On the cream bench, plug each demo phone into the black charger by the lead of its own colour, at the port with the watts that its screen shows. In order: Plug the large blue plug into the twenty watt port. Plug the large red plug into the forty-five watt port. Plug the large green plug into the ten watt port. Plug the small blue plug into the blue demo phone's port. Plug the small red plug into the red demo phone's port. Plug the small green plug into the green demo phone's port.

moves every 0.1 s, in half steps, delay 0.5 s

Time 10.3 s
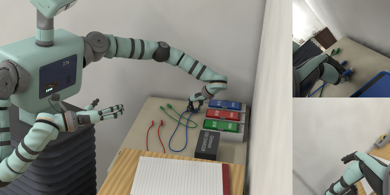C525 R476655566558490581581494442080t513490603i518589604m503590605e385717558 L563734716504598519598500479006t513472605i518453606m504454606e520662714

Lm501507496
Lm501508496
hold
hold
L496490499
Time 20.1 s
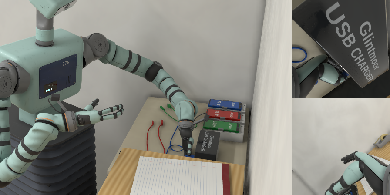C525 R476655566558490581581495442080t513490603i518589604m503590605e385717558 L547726606498505400505400495002t512468604i516453606m504453605e513684711

Lt503484493i500512495m500503498
Lt501501499i501497499m499493500
Lt500513500i501488499m499486500
Lt500516501i501486500
L498496502t500514501i501488500m500491500
L500496508t500506500i500495500
L501496514502500500500
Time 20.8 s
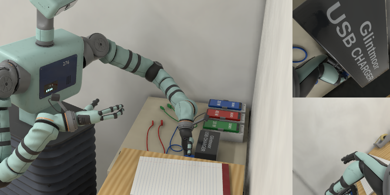C525 R476655566558490581581494442080t513490603i518589604m503590605e385717558 L547726606498505400505400495003t512468604i517452606m504452605e512684711

L500490520506500499500
L501482524512500497500
L499470525518500496500
L494462520523502495500
L489460515531502493500
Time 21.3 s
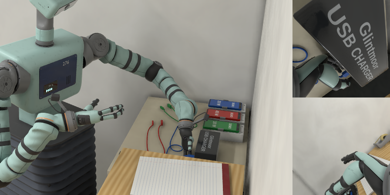C525 R476655566558490581581494442080t513490603i518589604m503590605e385717558 L548726608498505400505400495032t512483604i518438605m504439605e512684713

L488458509535500490500m500501500
L484458503535500490500
L482460502535500492500
L480460502535500492500
L480462502535500490500
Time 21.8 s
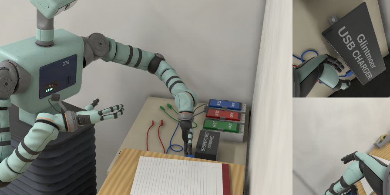C525 R476655566557490581581494442080t513490603i518589604m503590605e385717558 L547720614498521402502402479032t512483604i518438605m504438605e517671716

L482464500531500491500
L484468499525500494500
L486478501520500496500
L490486500514502497500
L494490499
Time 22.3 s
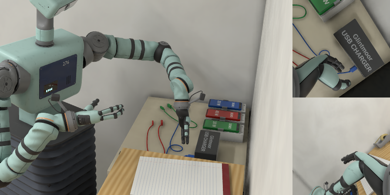C525 R476655566558489581581495442080t513490603i518589604m503590605e385717558 L543711615502551414494414448032t512483604i518438605m504439605e522658710

hold
hold
L497498507502496502500t500498500i500502500m500502500
L494498511505492503500t500496500i500504500m500504500
L492496520507486505500i500504500m500504500
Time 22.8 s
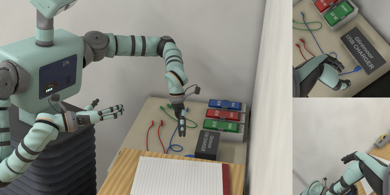C525 R476655566558489581581495442080t513490603i518589604m503590605e385717558 L540706616504567425491426433032t512483604i518438605m504439605e524652704

L490496529508480507500t500501500i500499500m500499500
L488496537510474508500t501494499i500504499m500502499
L485496542515470511500t500499500i500502500m500501500
L485496544515470511500t500496500i500503500
L485496544515470511500t501487497i500508498m500505499
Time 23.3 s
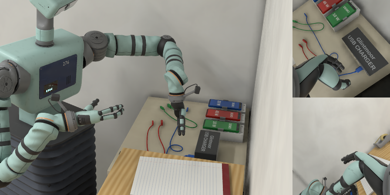C525 R476655566558490581581495442080t513490603i518589604m503590605e385717558 L540706617506568427495428431027t513481604i518441605m504442605e524651704

L485496544515468511500t500499500i500501500m500501500
L487496544515468511500t500503501i500498501m500499501
L487496544515470511500m500498501
L487496544515470511500
L485498544515468513500
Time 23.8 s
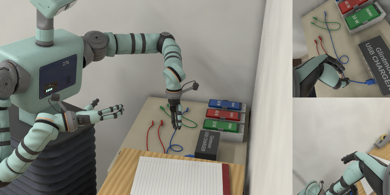C525 R476655566557490581581494442080t513490603i518589604m503590605e385717558 L537706629518577439520436426021t513477604i518444605m504443605e523649709

L487498544515468511500
L487498544515470511500
L487500544515470511500
L487502544515468511500
L487502544515468511500
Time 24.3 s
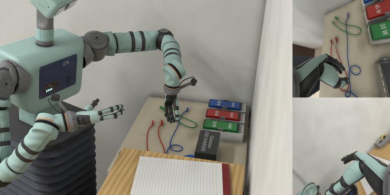C525 R476655566557490581581494442080t513490603i518589604m503590605e385717558 L533706643525587458552451429021t513477604i518444605m504444605e522647713

L487502544515470511500
L487504544515470511500
L489504543515470511500
L489504543513470512500
L489504543513468512500
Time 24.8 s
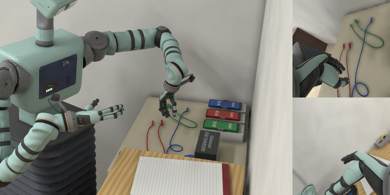C525 R476655566557490581581495442080t513490603i518589604m503590605e385717558 L530707654525594476573465441021t513478604i518444605m504444605e519645718

L487504544515468511500
L487504544515470511500
L489508541515470511500
L492518537515470511500
L493526532514470509500
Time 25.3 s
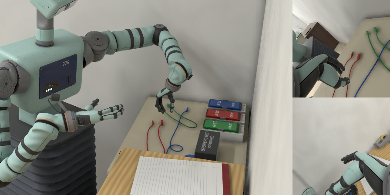C525 R476655566557490581581495442080t513490603i518589604m503590605e385717558 L527709667519598495591480462021t513478604i518444605m504444605e516645724

L495532524512474508500
L496534517510480506500
L496526509507486505500
L497518505505490503500
L498508502
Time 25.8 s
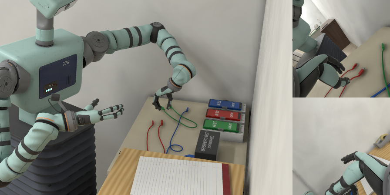C525 R476655566558490581581495442080t513490603i518589604m503590605e385717558 L524714679506599514600495492021t513478604i518444605m504444605e513645729

L498500500
hold
hold
L498508500
L497522503500502500500
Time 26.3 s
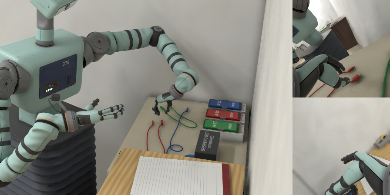C525 R476655566558490581581495442080t513490603i518589604m503590605e385717558 L524721682499598520600500505021t513478604i518444605m504444605e514649728

L497534505
L497542507500502500500
L497540505
L497530505
L497520505
L497510503
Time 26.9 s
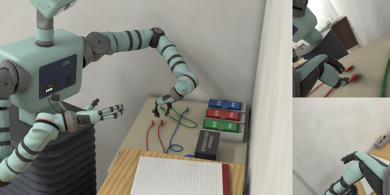C525 R476655566558490581581495442080t513490603i518589604m503590605e385717558 L523724683499598520600500504021t513478604i518444605m504444605e514652728

hold
L498498500
hold
Lm500499500
Lt500497500i500503500m500503500
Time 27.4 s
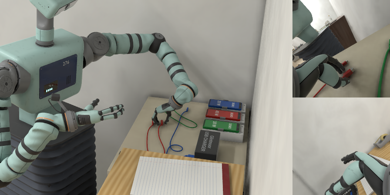C525 R476655566558490581581495442080t513490603i518589604m503590605e385717558 L523734684499598520600500503021t513478604i518444605m504444605e514657727

Lt500495500i500505500m500505500
L498496500t500495500i500506500
Lt500495500i500506500m500505500
Lt500496500i500506500m500505500
Lt500496500i500506500m500505500
Li500505500m500505500
Lt500501500i500501499m500505500
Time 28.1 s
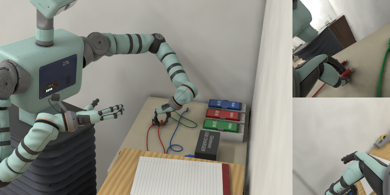C525 R476655566558490581581495442080t513490603i518589604m503590605e385717558 L523734684499598520600500503013t513474604i518448606m504448605e514657727

Lt500495498i500506498m500501499
Lt501484495i499511496m500503498
Lt502475490i498515494m500505497
Lt503474488i498517492m500507496
Lt503475489i500518492m500508496
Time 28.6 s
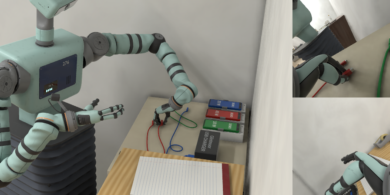C525 R476655566558490581581494442080t513490603i518589604m503590605e385717558 L523734684499598520600500503006t513472605i518453606m504454606e514656727

hold
Lm501508496
Lt504475489
hold
hold
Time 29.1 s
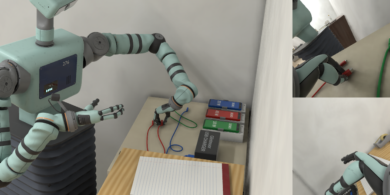C525 R476655566558490581581495442080t513490603i518589604m503590605e385717558 L523734684499598520600500503002t512469604i517454606m503454605e514656727

L498490500
L498482500500502498500
L496472501497504497500
L496464501493506495500
L496460501488510492500
L496458501485516489500
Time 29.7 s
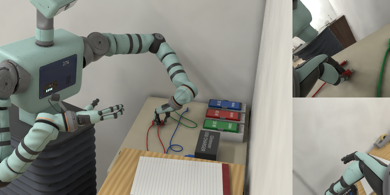C525 R476655566558490581581495442080t513490603i518589604m503590605e385717558 L523733684499598520600500503003t512469604i516454606m503454605e514656727

L495464497481520486500
L498472490478520484500
L501480485478520484500
L502486479478522484500
L504492472478522484500
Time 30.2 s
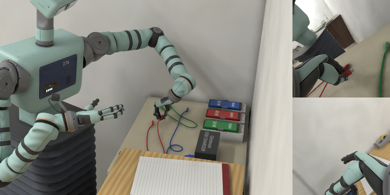C525 R476655566557490581581494442080t513490603i518589604m503590605e385717558 L523725684507599511600493494003t512469604i516454606m503454605e512648731

L505496468478522484500
L505496468476522483500
L505496468476520483500
L505496468478520482500
L505496468478522482500
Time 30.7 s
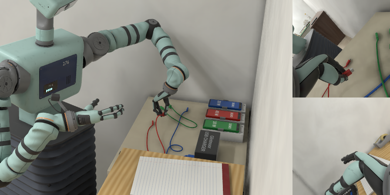C525 R476655566558490581581494442080t513490603i518589604m503590605e385717558 L525720679523597488594475478002t512469604i516454606m503454605e508643735

L506498470476522483500
L506498470476522483500
L507496468478522482500
L507498468478522484500
L507498468478522484500
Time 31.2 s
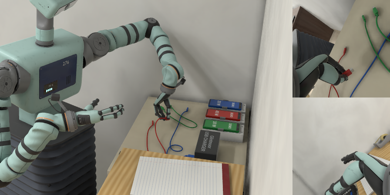C525 R476655566557490581581494442080t513490603i518589604m503590605e385717558 L528720669533587462582454467002t512469604i516454606m503454605e507642736

L507498468476520483500
L507498468476520483500
L507498468478522482500
L507498468478522482500
L507498468478522482500
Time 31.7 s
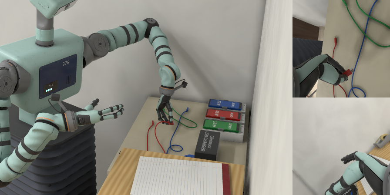C525 R476655566558490581581495442080t513490603i518589604m503590605e385717558 L530720659535570438566435463002t512469604i516454606m503454605e507643737

L507498468478520482500
L509498467476520483500
L510498469476522483500
L509500467478522482500
L509498467478520482500
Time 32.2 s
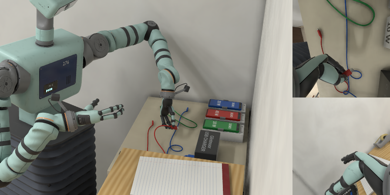C525 R476655566558490581581495442080t513490603i518589604m503590605e385717558 L533720649530550418546418467002t512469604i516454606m503454605e507646737

L509498467478520482500
L509500465478520482500
L509500465478520482500
L510504469478520484500
L514506470481518486500
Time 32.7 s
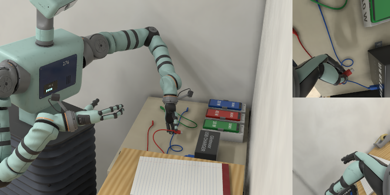C525 R476655566558490581581495442080t513490603i518589604m503590605e385717558 L536719639516524404524405480002t512469604i516454606m503454605e508654736

L521514475486512491500
L524522480490508494500
L526522486495504495500
L525518491
L517510494
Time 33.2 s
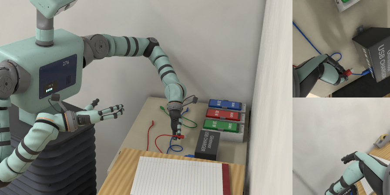C525 R476655566558490581581495442080t513490603i518589604m503590605e385717558 L539720630501505400508400495002t512469604i516454606m503454605e508667733

L508504498
L504498499
L500496500
hold
hold
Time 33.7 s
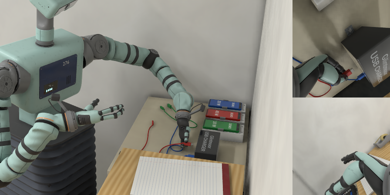C525 R476655566558490581581495442080t513490603i518589604m503590605e385717558 L546726627497500400505400500002t512469604i516454606m503454605e508676727

L504498499505498497500
L512500499509498494500
L510500500507498494500
L506498499
L504496499
L502494500
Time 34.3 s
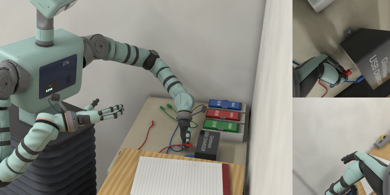C525 R476655566558490581581495442080t513490603i518589604m503590605e385717558 L548726627498502400504400498002t512469604i516454606m503454605e509676727

L504494499
L506496499
L505496497
L507494496
L507494496
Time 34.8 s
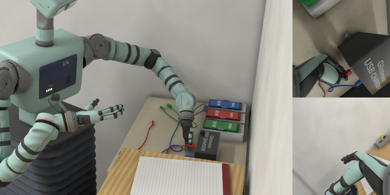C525 R476655566558490581581494442080t513490603i518589604m503590605e385717558 L550727626499505400502400495002t512469604i516454606m503454605e510675726

L507494496
L507494496
hold
hold
L507496496t505474488i500520491m501509496
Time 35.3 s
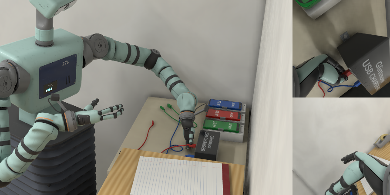C525 R476655566557490581581494442080t513490603i518589604m503590605e385717558 L551726626499505400502400495002t511469604i516454606m503454605e510675725

L511496495
L511494495i500521490
L513492495i498521490m501510495
hold
hold
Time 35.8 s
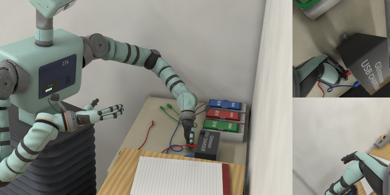C525 R476655566557490581581494442080t513490603i518589604m503590605e385717558 L551727626499506400502400494002t511469604i516454606m503454605e511675724

hold
hold
L502494498
L500496500
L500496500t505473487
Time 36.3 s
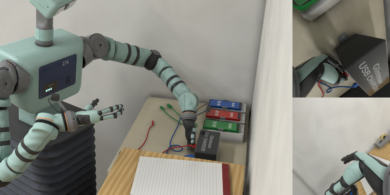C525 R476655566558490581581494442080t513490603i518589604m503590605e385717558 L552726626499506400503400494002t511469604i518454606m503454605e511675724

hold
hold
L498496500
L496496501
L496496501
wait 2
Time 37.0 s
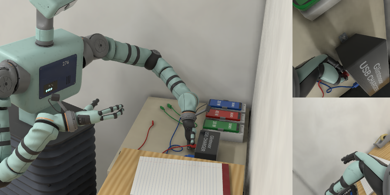C525 R476655566558490581581494442080t513490603i518589604m503590605e385717558 L552727626499505400502400495002t512469604i518454606m503454605e511675724

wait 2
L498496500t502482492i498513494m501503497
Lt501500499i500497499m500492500
Lt500513500i500487499m500486500
Lt500515500i500485500m500488500
Lt500514500i500487499m500491500
L499496506t500506500i500494499m500494500
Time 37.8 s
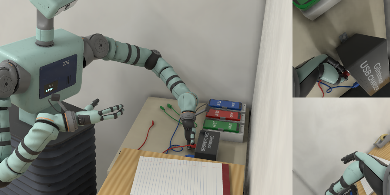C525 R476655566558490581581495442080t513490603i518589604m503590605e385717558 L552727626499505400502400495002t512469604i518454606m503454605e511675725

L501496514t500501500i500499500m500494501
L503490522506500499500m500494500
L502484526512500497500m501495500
L499472525517502494500m500498500
L496462521523502493500m500501500
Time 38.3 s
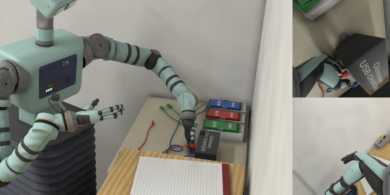C525 R476655566558490581581494442080t513490603i518589604m503590605e385717558 L552726626499505400502400495031t512484604i518438605m503442605e510675725

L489460515529500494500m500502500
L485458507533500493500
L482458504535500492500
L482460502535500490500
L480460502535502490500
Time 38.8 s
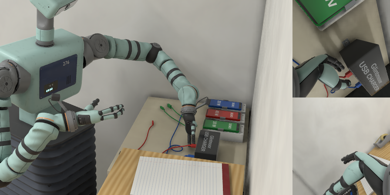C525 R476655566558490581581494442080t513490603i518589604m503590605e385717558 L552721633499518402499402482033t513483604i518438606m503436605e512665728

L480460500535502492500
L482464500531500493500
L484470499527500494500
L488478501520500496500
L492484500512500497500
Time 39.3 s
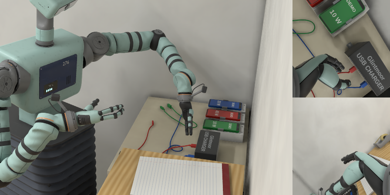C525 R476655566558490581581495442080t513490603i518589604m503590605e385717558 L548712635502548413492413452032t513483604i518439606m504438605e515651726

L494490499506500499500
hold
hold
hold
hold
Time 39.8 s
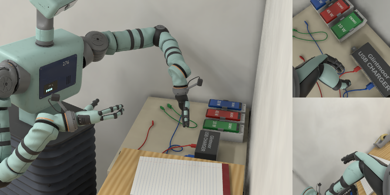C525 R476655566558490581581495442080t513490603i518589604m503590605e385717558 L545706635505566425488426434032t513483604i518439606m504438605e518646721

L497498507500496502500t500495500i500505500m500504500
L495498513503492503500
L494496522505486505500m500504500
L495496532506480507500t501494499i500505499
L492496541508474510500t500499500i500501500
L492496547509470512500t500495499i500504499m500502500
L492496549509468512500t500502500i500498500m500501500
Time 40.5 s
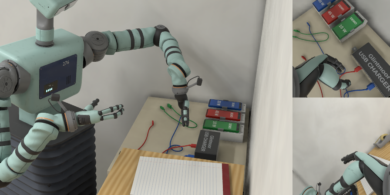C525 R476655566558490581581495442080t513490603i518589604m503590605e385717558 L545706636506567426491427433028t513481604i518441606m504440605e518645721

L492496549511468512500
L492496549511468512500t500503501
L492496549511468512500
L494496548511468512500
L494496548509468514500
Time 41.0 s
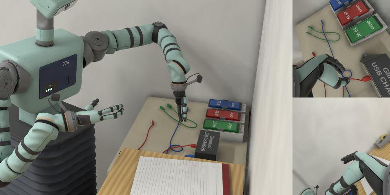C525 R476655566557490581581494442080t513490603i518589604m503590605e385717558 L544706647516573433513431429018t513475604i518446605m504444605e515642726

L494496548509466514500
L492496547511468512500
L492496547511468512500
L494496548509468512500
L494498548509468512500
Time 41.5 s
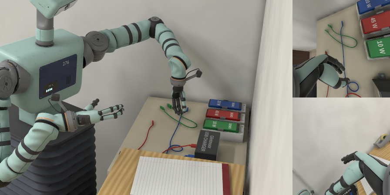C525 R476655566557490581581495442080t513490603i518589604m503590605e385717558 L542706662526581448546442432022t513478605i518443605m504444605e511638731

L494498548511468512500
L494500548511468514500
L494500548511468514500
L494500546511468512500
L494502546509468512500
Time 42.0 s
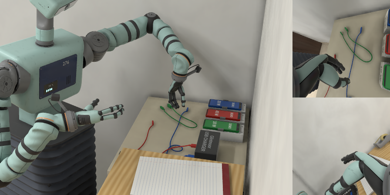C525 R476655566557490581581495442080t513490603i518589604m503590605e385717558 L541706675530588463569453445022t513478605i518443605m504444605e507634735

L494502548509468512500
L494502548511468512500
L494502548511468512500
L496502548511468512500
L496502548511468512500
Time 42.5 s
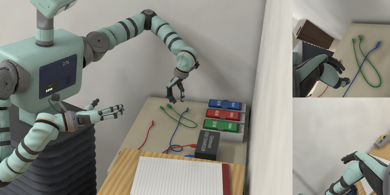C525 R476655566558490581581495442080t513490603i518589604m503590605e385717558 L540707689527594480588468466022t513478605i518443605m504444605e504632738

L494502548511468512500
L494502548509468512500
L496502546509468512500
L496504546511468512500
L494508546511468512500
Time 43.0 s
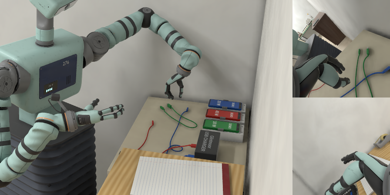C525 R476655566558490581581495442080t513490603i518589604m503590605e385717558 L539709703519598496598481493022t513478605i518443605m504444605e502631740

L494516540511468512500
L495524532511468512500
L494530522508472510500
L495534515508476507500
L496526509505484505500
